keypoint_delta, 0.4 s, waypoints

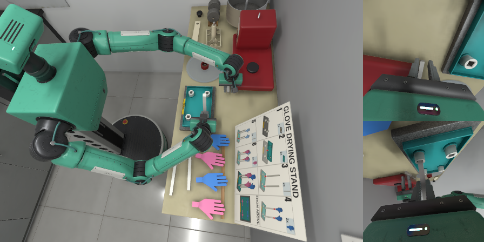R 6 819 387, 10 57 81, -99 -1 12, 12. L 142 892 558, 1 100 1, -99 0 11, 24. Base. Camera 1739, -12 91 40, 99 13 0

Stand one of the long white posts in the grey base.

R500515502486503499510503496 L501501500499500500499500500 B500500500
